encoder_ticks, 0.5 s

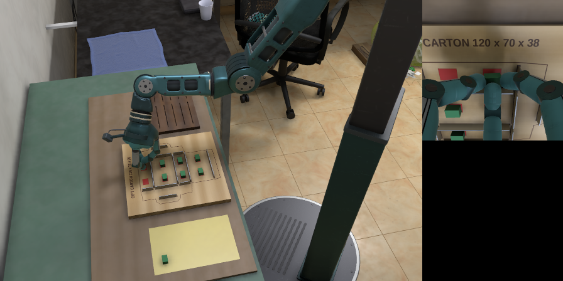R joints -32 25 67 37 -77 109, 441 306 51, 0 0 -100, 16 -99 0, 10, tips 0 -18 151, 16 9 153, 3 -2 143. Torso joints 766. Base. Camera -134 980 1016, 33 -62 -71, -89 -46 0
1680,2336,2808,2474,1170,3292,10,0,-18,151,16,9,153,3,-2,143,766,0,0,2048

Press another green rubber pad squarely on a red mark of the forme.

1679,2335,2788,2475,1195,3289,0,0,-11,149,8,5,149,4,-2,143,766,0,0,2048
